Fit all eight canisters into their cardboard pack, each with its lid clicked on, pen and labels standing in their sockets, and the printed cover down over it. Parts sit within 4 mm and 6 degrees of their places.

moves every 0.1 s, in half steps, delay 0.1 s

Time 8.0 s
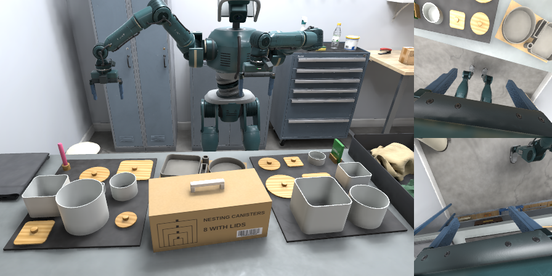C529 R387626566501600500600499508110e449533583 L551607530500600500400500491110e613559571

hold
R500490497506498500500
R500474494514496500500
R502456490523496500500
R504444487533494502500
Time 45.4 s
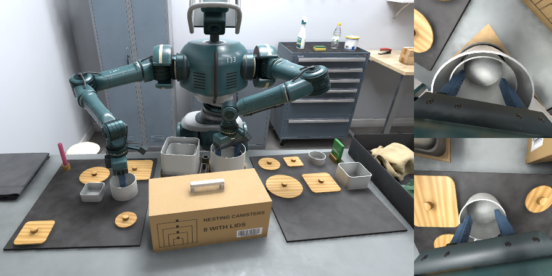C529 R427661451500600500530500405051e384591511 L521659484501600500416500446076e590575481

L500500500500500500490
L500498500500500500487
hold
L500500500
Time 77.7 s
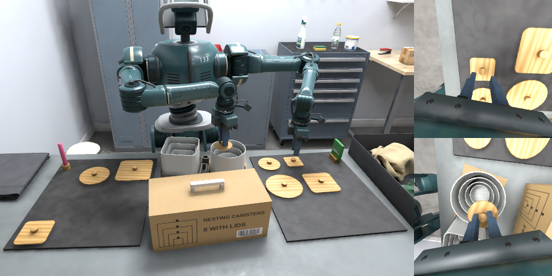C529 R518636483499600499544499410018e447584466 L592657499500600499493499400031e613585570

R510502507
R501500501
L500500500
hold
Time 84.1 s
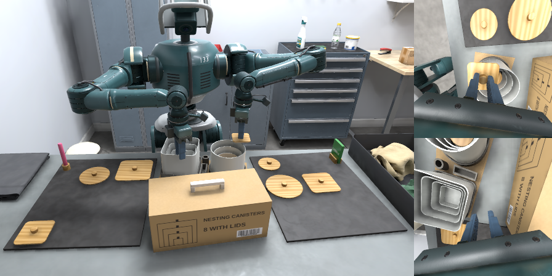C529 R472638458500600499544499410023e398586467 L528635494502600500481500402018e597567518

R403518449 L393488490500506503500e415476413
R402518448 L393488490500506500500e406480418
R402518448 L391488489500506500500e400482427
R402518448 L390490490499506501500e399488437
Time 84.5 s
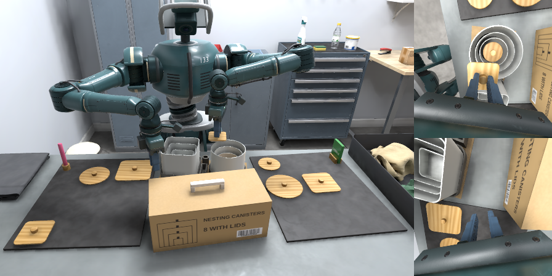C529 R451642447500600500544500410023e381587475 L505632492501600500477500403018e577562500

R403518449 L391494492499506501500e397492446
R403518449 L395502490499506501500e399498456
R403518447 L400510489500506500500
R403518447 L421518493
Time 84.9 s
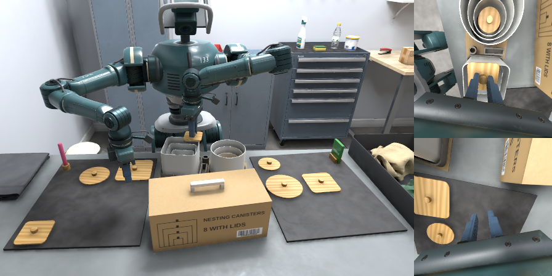C529 R430645436500600500544500410023e371588482 L482632490501600500473500404018e555561490

R404518448 L455524497500502503500
R403518449 L480522497
R404516448
R402516448
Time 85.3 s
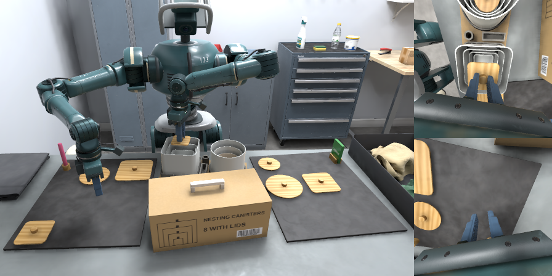C529 R412649426500600500544500410023e368589486 L476636489500600500472500404018e549564488

R402518448
R402518448499498501500e504496496
R404518448e513502487
R407516448e520506483
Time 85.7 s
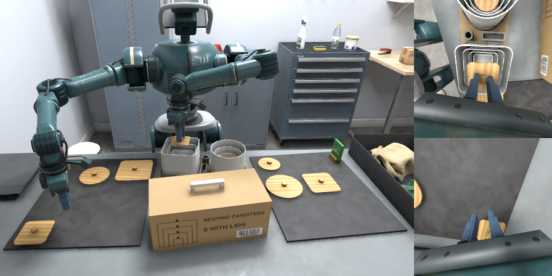C529 R389653414500600500545500411023e368589485 L476636489500600500472500404018e549564488

R410518451
R426514458
R449510471
R472506483
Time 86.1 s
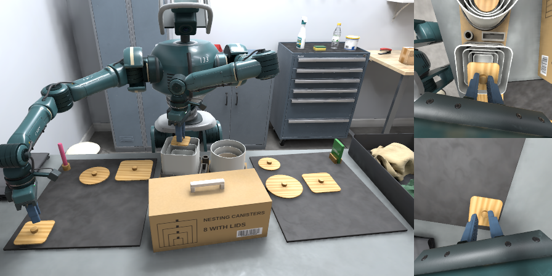C529 R373656405500600500545500411023e375591480 L476636489500600500472500404018e549564488

R490502493
hold
hold
hold
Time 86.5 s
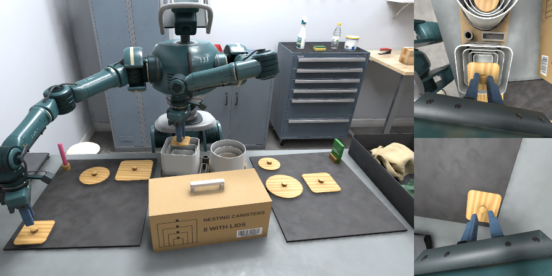C529 R371656404499600500545500411023e376592479 L476636489500600500472500404018e549564488

hold
R500500500500500500511 L500514500499500499500
R500502500 L499532501
L499558501
R500504500 L500574500
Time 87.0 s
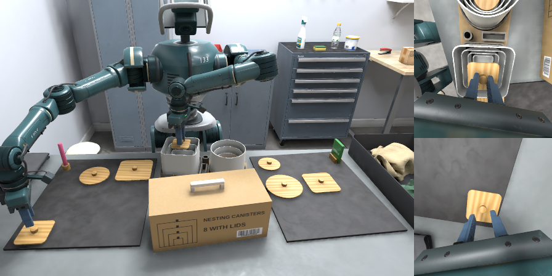C529 R371656404499600500545500411034e376592479 L476643489501600499472499404018e547567487

R500512500 L500578500
R500522500 L500568500
R500534500 L500550500
R500540500 L501532501
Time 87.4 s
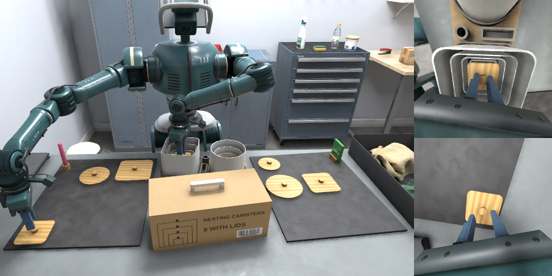C529 R371661404500600500545500411034e377594478 L476657489501600499472499404018e545575485

R500538500 L500524500
R500526500 L500524500
R500514500 L500528500
L500532500
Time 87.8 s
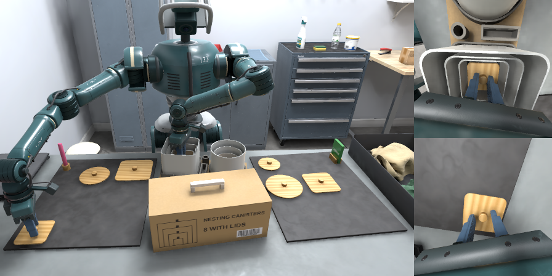C529 R371667405499600500545500411034e379597478 L476660489501600499472499404019e545577485

R500502497 L500532500
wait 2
L501530501
L503518500
L503504500
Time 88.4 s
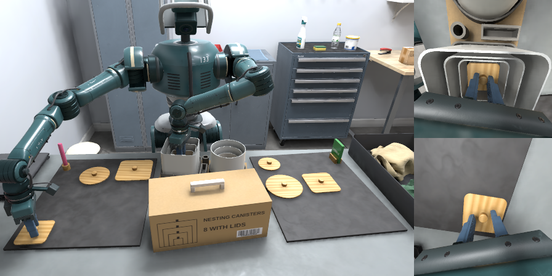C529 R371667404499600500545500411034e379597477 L476660489501600499472499404018e545577485

L500492500e496486501
L500480500
L500480500
hold
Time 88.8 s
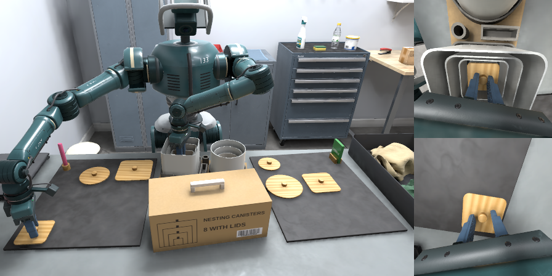C529 R371667404500600500545500411034e378597478 L476657489501600499472499404018e545574485

hold
hold
hold
R500502500500500500475 L500504500
L499510501
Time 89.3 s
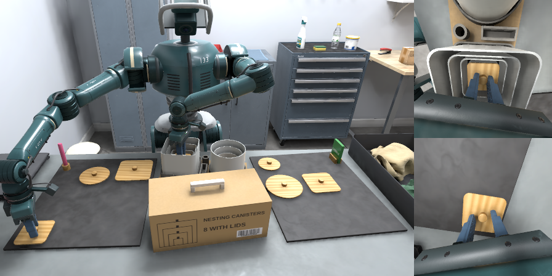C529 R371667404500600500545500411033e379597478 L476657489501600499472499404018e545574485

L497512500
L499510499
L500506500
hold
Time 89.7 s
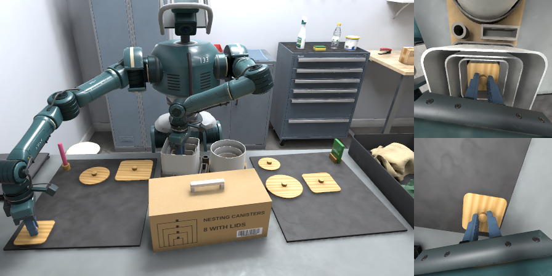C529 R371667404500600500545500411019e379597478 L476659489501600499472499404018e544576485

hold
hold
hold
R501486501 L500500500500500500510
R506468506 L500498500500500500505
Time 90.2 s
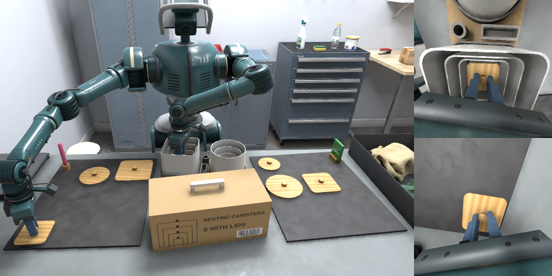C529 R371666404500600500545500411018e378596478 L475659489501600499472499404022e544576485

R518444516500502500500
R536428529 L500498500
R555428545500502500500 L500496500
R569442556501504499500 L500494500
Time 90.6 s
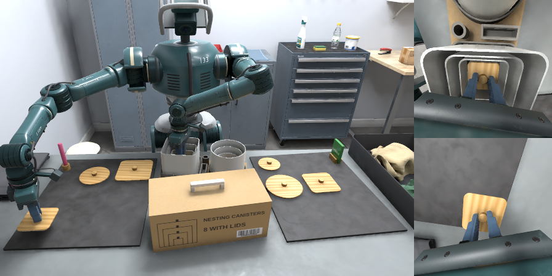C529 R378653410499600499544500410018e369590484 L475659489501600499472499404023e544575485

R578458563 L500482500
R581470566501504499500 L500464500
R585478568 L500436500
R585482568501504499500e486488517 L501412501
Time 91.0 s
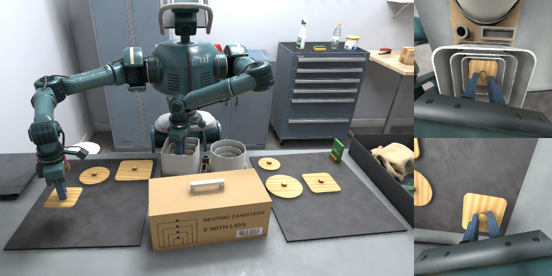C529 R395645424499600499541500409018e362587492 L475651489501600499472499404023e546571486

R587484569501504499500 L506396500
R587486569501504499500 L517396500
R587486569501504499500 L551418503
R587486569501504499500 L583446505501502499500
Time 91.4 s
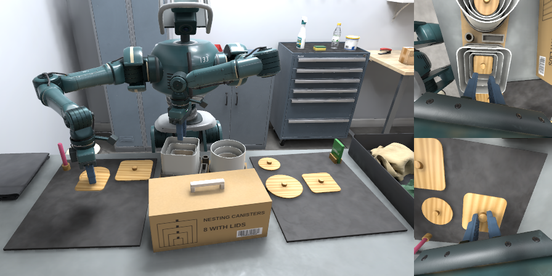C529 R413642439499600499538499408018e361586493 L480630489501600499472499404023e554560490

R588486570501504499500 L603482505
R587486569501504499500 L610508507
R585486568500504500500 L612522508500502500500
R587484569500504500500e532492464 L610526507e602518562
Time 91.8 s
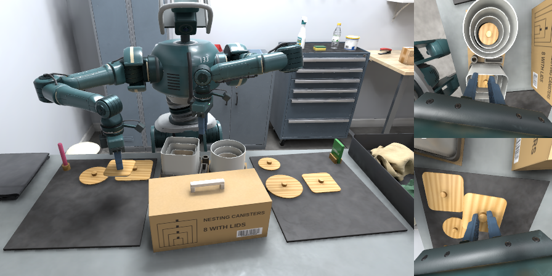C529 R431639454500600499536499407018e365586488 L503629491500600499471499404023e576562500

R585484570501504499500e539492459 L610528507501502499500
R584486569501504499500e547490454 L610526507
R585486568500504500500 L610526507
R585486568500504500500 L610524507500502500500
